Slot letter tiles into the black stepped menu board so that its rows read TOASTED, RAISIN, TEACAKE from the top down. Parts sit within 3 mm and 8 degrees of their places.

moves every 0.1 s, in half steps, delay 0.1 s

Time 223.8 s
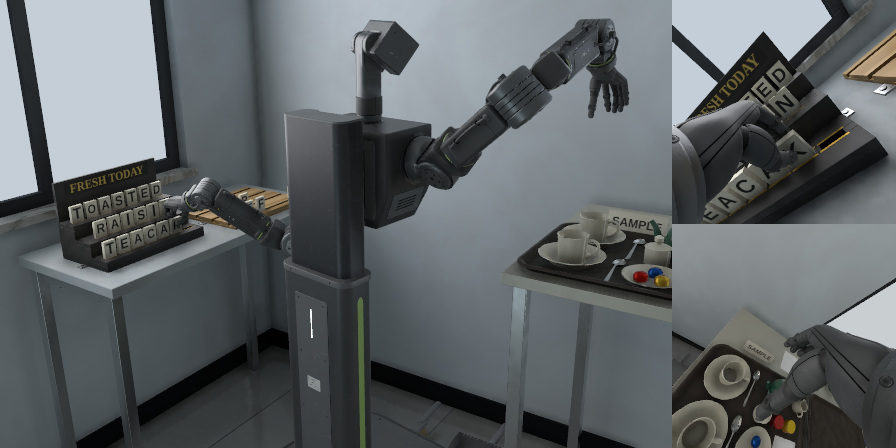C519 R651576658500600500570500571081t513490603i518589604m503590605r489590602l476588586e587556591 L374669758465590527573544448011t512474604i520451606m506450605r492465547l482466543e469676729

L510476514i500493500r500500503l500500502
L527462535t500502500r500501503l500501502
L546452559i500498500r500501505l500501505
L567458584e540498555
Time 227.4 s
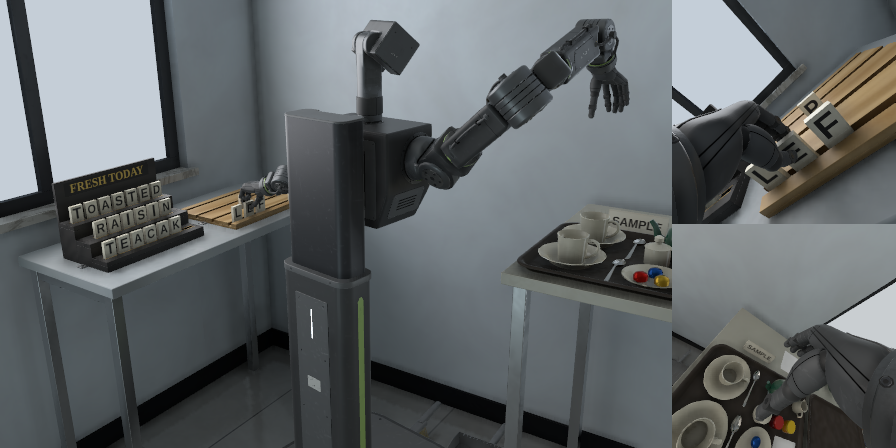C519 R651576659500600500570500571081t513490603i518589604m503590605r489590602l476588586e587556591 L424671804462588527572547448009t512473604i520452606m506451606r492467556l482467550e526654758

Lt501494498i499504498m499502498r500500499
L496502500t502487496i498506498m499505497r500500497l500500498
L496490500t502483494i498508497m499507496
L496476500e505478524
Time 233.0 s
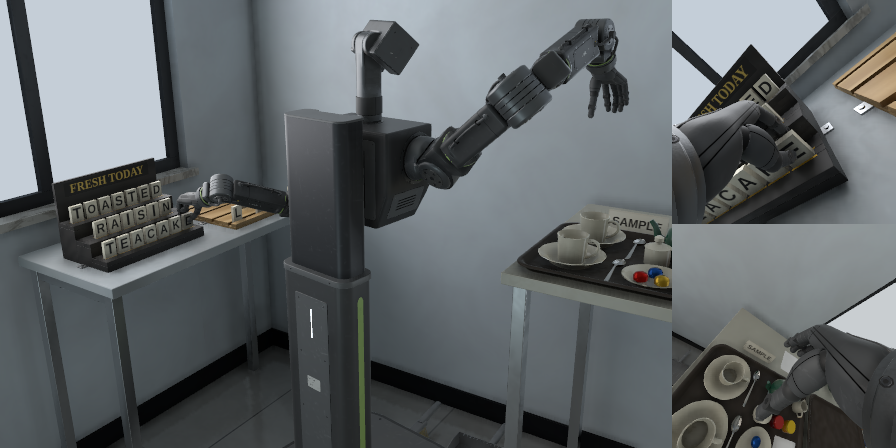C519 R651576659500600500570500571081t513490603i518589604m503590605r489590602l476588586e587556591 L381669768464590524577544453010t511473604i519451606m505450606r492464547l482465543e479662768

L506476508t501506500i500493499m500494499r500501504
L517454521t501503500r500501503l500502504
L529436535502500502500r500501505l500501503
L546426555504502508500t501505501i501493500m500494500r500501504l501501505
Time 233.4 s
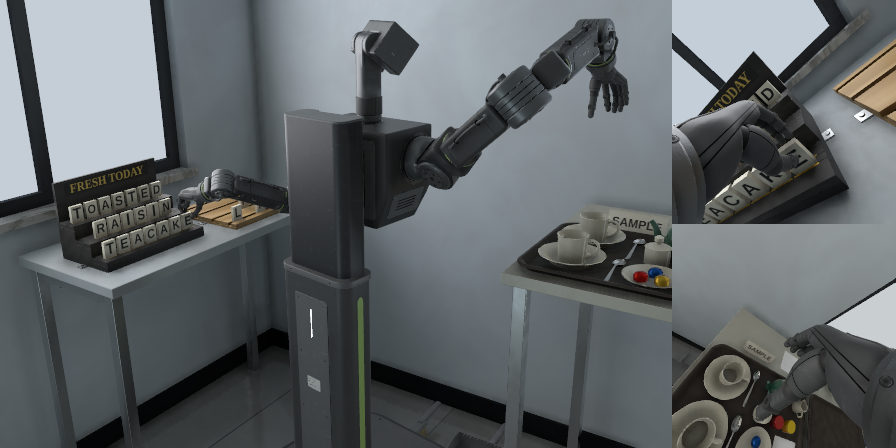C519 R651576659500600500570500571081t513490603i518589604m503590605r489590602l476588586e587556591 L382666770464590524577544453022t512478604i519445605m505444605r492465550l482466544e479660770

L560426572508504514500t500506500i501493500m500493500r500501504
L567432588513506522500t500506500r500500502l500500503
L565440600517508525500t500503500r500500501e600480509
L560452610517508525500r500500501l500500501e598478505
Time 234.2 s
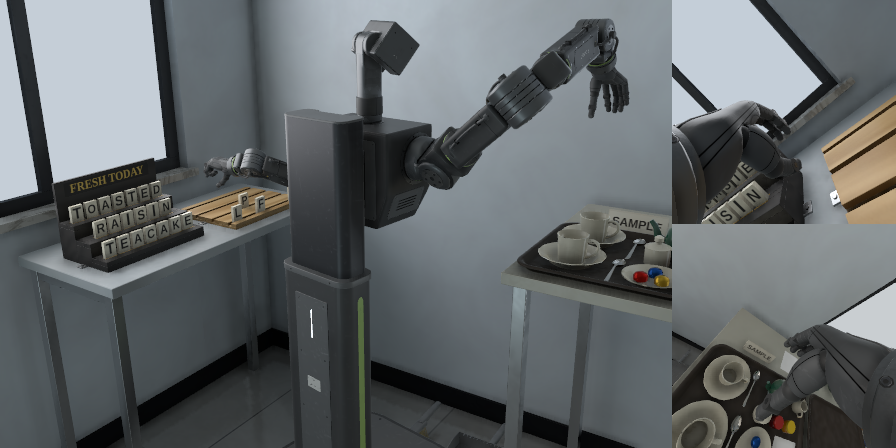C519 R651576659500600500570500571081t513490603i518589604m503590605r489590602l476588586e587556591 L399647797449578536564562455035t512485604i520437605m505437605r492466556l482467550e503653775

L514488550
L507494528
hold
hold
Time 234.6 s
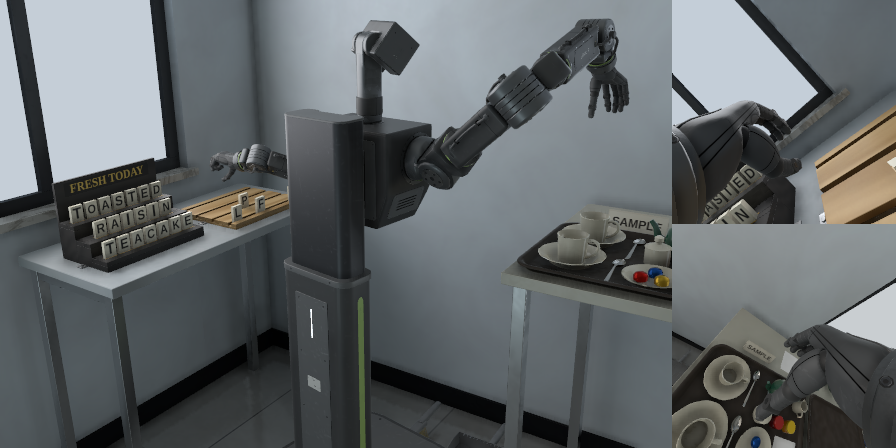C519 R651576659500600500570500571081t513490603i518589604m503590605r489590602l476588586e587556591 L402645807448577537562564455035t512485604i520437605m505437605r492466556l482467550e507649777

hold
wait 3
L496500496
hold
hold
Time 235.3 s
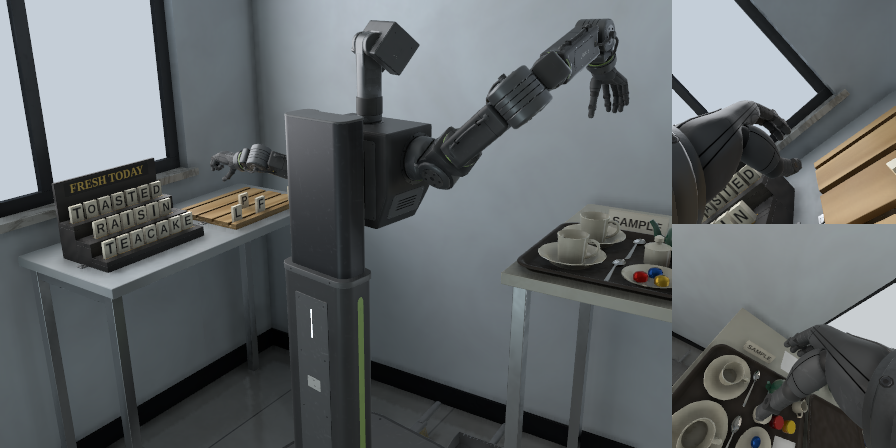C519 R651576659500600500570500571081t513490603i518589604m503590605r489590602l476588586e587556591 L402645808448577537562564455035t512485604i520437605m505437605r492466556l482467550e508649777

hold
hold
hold
hold
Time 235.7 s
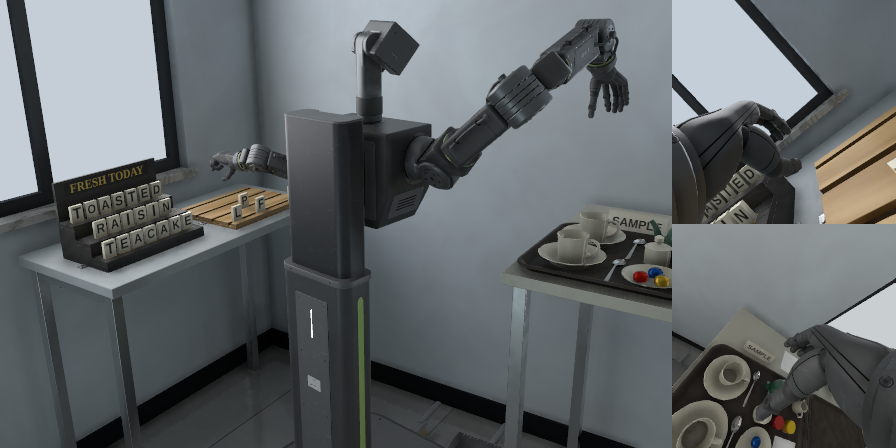C519 R651576659500600500570500571081t513490603i518589604m503590605r489590602l476588586e587556591 L402645807448577537562564455035t512485604i520437605m505437605r492466556l482467550e507649777

hold
hold
hold
hold
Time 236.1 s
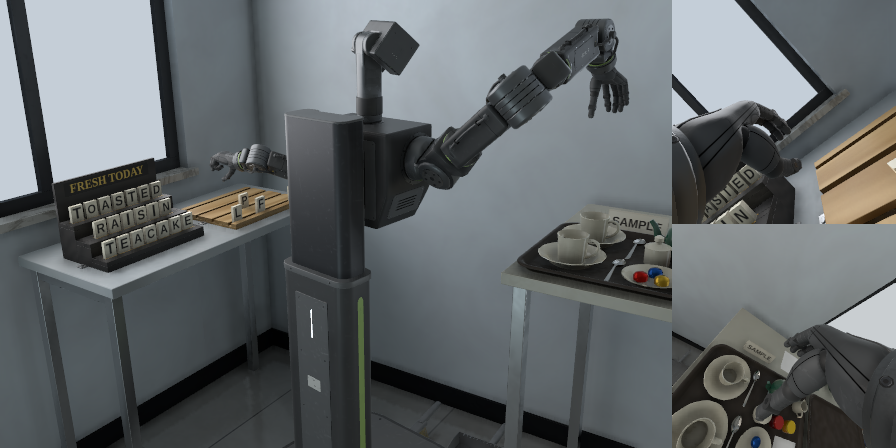C519 R651576659500600500570500571081t513490603i518589604m503590605r489590602l476588586e587556591 L402645807448577537562564455035t512485604i520437605m505437605r492466556l482467550e507649777

done
